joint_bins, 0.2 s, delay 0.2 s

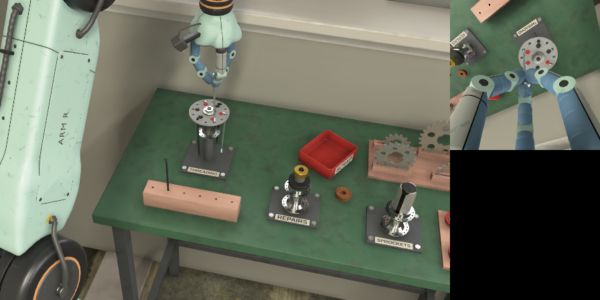R joints 38 18 88 6 66 -47, 402 -303 254, 0 -1 -100, 99 13 0, 0, tips 0 -8 146, 7 4 147, -6 4 146. Torso joints 246. Camera -463 -165 872, 72 -14 -68, -15 -99 4

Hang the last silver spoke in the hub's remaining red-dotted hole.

128 128 128 128 127 128 0 128 128 128 128 128 128 128 128 128 128
